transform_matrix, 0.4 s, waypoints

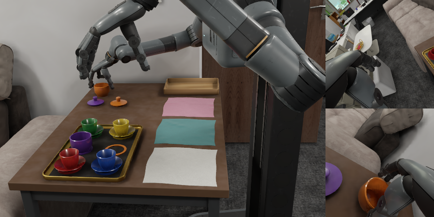R 538 -481 48, 0 -4 -100, 92 -40 1, 91, tips 17 -7 124, 28 100 125, 6 101 125, -13 41 66. L 415 442 389, 0 0 -100, -100 0 0, 96, tips 17 13 122, 29 -106 123, 6 -107 125, -18 -107 121. Base. Camera 377 1150 584, -7 -92 -38, -99 9 -4
right matrix: 0.397 0.918 0.000 0.538 0.917 -0.397 -0.036 -0.481 -0.033 0.014 -0.999 0.048; gripper: 0.091; thumb: 0.017 -0.007 0.124; index: 0.028 0.100 0.125; middle: 0.006 0.101 0.125; ring: -0.013 0.041 0.066
left matrix: 0.000 -1.000 0.000 0.415 -1.000 0.000 0.000 0.442 0.000 0.000 -1.000 0.389; gripper: 0.096; thumb: 0.017 0.013 0.122; index: 0.029 -0.106 0.123; middle: 0.006 -0.107 0.125; ring: -0.018 -0.107 0.121
base: 0.000 0.000 0.000

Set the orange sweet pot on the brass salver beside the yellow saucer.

right matrix: 0.397 0.918 0.001 0.538 0.917 -0.397 -0.036 -0.479 -0.032 0.015 -0.999 0.044; gripper: 0.090; thumb: 0.017 -0.005 0.124; index: 0.028 0.097 0.125; middle: 0.006 0.098 0.125
